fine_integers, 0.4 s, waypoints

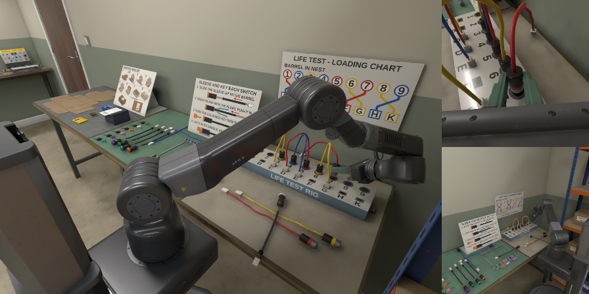R 658 -286 96, 31 81 -50, 93 -37 -2, 22. Base. Camera -144 -414 605, 65 56 -51, 65 -76 -2
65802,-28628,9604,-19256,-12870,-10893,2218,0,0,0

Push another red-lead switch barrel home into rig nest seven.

65802,-28628,8604,-19294,-12882,-10907,0,3,0,1
